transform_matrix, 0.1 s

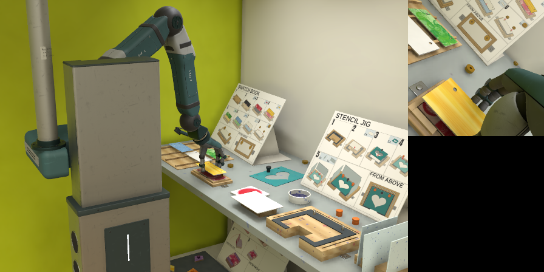R 192 -477 43, 6 -1 -100, 15 -99 2, 56, tips 15 11 125, 21 83 126, 4 80 126. Base. Camera -1384 461 683, 83 -48 -27, -50 -87 0
matrix: 0.986 0.152 0.065 0.192 0.153 -0.988 -0.012 -0.477 0.062 0.022 -0.998 0.043; gripper: 0.056; thumb: 0.015 0.011 0.125; index: 0.021 0.083 0.126; middle: 0.004 0.080 0.126
base: 0.000 0.000 0.000

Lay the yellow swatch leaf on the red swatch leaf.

matrix: 0.986 0.152 0.065 0.191 0.153 -0.988 -0.012 -0.477 0.062 0.022 -0.998 0.038; gripper: 0.041; thumb: 0.015 0.016 0.124; index: 0.021 0.080 0.126; middle: 0.004 0.079 0.125
